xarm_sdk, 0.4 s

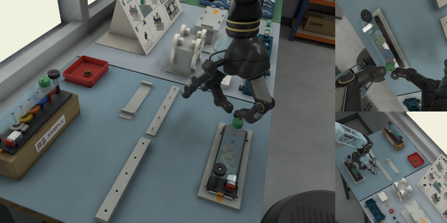R 544 91 96, -17 13 -98, 79 -57 -21, 18, tips 0 -23 158, 30 124 157, 0 18 160, -30 122 160. Camera 594 589 502, 15 -74 -66, -96 -26 8
arm.set_servo_cartesian([544.0, 91.2, 95.9, -167.8, -0.2, 54.4])
arm.set_gripper_position(101)
arm.move_thumb(0.0, -23.2, 158.4)
arm.move_index(30.3, 124.3, 156.7)
arm.move_middle(0.0, 18.3, 160.1)
arm.move_ring(-30.3, 121.9, 159.6)

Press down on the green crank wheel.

arm.set_servo_cartesian([538.6, 85.5, 90.3, -164.4, -0.1, 46.3])
arm.set_gripper_position(81)
arm.move_thumb(0.0, -21.5, 157.4)
arm.move_index(30.3, 124.9, 157.2)
arm.move_middle(0.0, 15.9, 159.1)
arm.move_ring(-30.3, 124.8, 156.8)
